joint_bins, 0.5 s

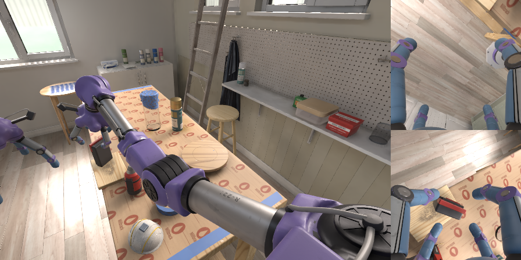R joints 66 -8 48 32 -105 117, 886 -140 1092, 46 9 -88, 22 -98 1, 95, tips 0 -58 179, 58 0 179, -1 57 178, -57 0 179. L joints 75 -12 40 62 -157 151, 767 122 1131, 0 4 -100, -28 -96 -4, 195, tips 0 110 179, 110 0 179, 0 -110 179, -110 0 179. Camera 90 -55 1551, 66 -52 -54, -62 -78 0

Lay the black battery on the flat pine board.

133 140 116 168 133 58 125 128 128 128 128 128 128 128 128 128 128 128 128 128 128 128 128 128 128 255 128 128 128 128 128 128 128 128 128 128 128 128
